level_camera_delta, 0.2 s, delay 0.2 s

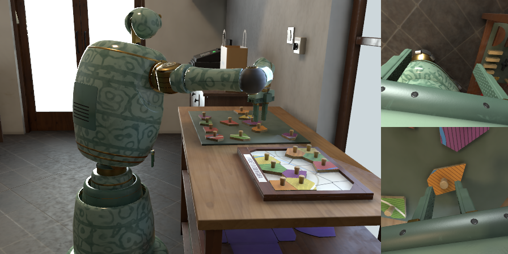R 300 380 1463, 0 100 0, 82 0 57, 36. L -258 752 1841, 0 100 -1, 100 0 -9, 110. Base. Camera 1243, 0 28 96, 100 -2 0

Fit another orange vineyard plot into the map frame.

R500521501 L500500500 B500500500
